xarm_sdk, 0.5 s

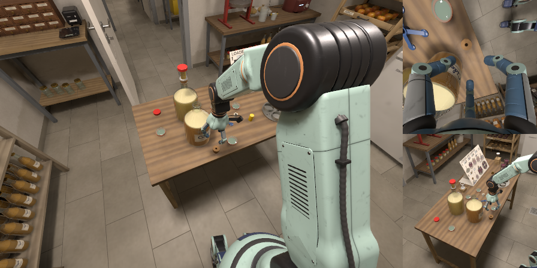R 475 110 169, -1 0 -100, -81 58 1, 61, tips 0 -38 147, 34 19 147, -33 19 147. Base. Camera 45 205 773, 59 -4 -81, -6 -100 0
arm.set_servo_cartesian([474.8, 109.6, 169.5, 179.5, -0.1, -125.5])
arm.set_gripper_position(363)
arm.move_thumb(0.0, -38.1, 146.8)
arm.move_index(33.6, 19.2, 146.8)
arm.move_middle(-33.1, 19.3, 146.6)
base.move(0.0, 0.0, 0.0)

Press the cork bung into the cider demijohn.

arm.set_servo_cartesian([481.1, 99.8, 90.1, 179.8, -0.1, -125.6])
arm.set_gripper_position(365)
arm.move_thumb(0.0, -38.2, 146.8)
arm.move_index(33.7, 19.1, 146.7)
arm.move_middle(-33.2, 19.6, 146.5)
base.move(0.1, 0.1, 0.0)
